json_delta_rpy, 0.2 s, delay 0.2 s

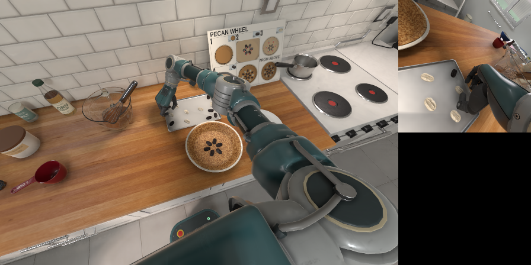R 616 -98 27, 0 0 -100, -50 87 0, 15, tips 17 26 106, 17 68 108, 6 43 74, -10 40 66, -21 39 60. Base. Head -24 58. Camera 118 -31 616, 48 -22 -85, -41 -91 0

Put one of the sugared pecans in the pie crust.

{"arm": {"position": {"x": -0.7, "y": -0.7, "z": 0.4}, "rotation": {"roll": 0.2, "pitch": 0.0, "yaw": -14.3}}}
